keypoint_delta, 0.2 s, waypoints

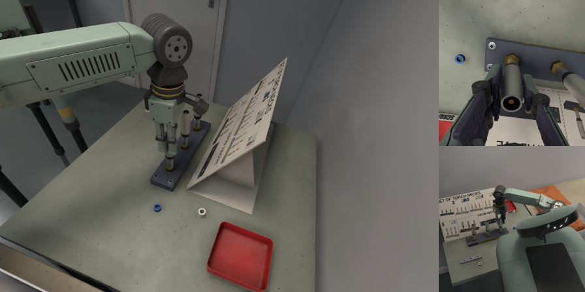R -71 394 382, 0 100 0, 18 0 98, 24. Base. Camera 526, 10 71 70, 99 -14 0

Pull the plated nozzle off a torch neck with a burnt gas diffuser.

R500453499504501526496500479 B500500500
